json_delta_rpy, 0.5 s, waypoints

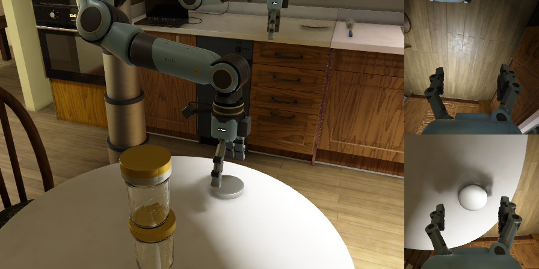R 456 -490 49, 1 -1 -100, 17 98 -1, 104. L 501 241 187, 0 0 -100, 0 100 0, 104. Camera 560 -1206 527, -19 86 -47, 98 22 1

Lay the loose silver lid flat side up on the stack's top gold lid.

{"right": {"position": {"x": 2.0, "y": 1.2, "z": -39.2}, "rotation": {"roll": 0.5, "pitch": -0.5, "yaw": 0.1}}, "left": {"position": {"x": -0.2, "y": -0.1, "z": 0.1}}}
